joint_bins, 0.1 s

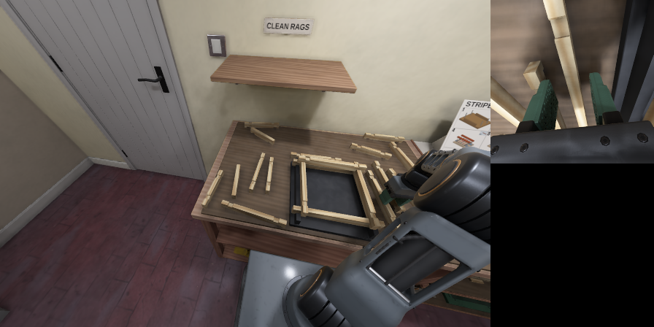R joints 38 22 101 0 57 -43, 417 -280 870, 0 0 -100, -9 100 0, 41. Torso joints 372. Base. Camera 17 182 1398, 66 13 -74, 20 -98 0

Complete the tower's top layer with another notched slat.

128 130 130 128 124 128 112 128 128 128 128
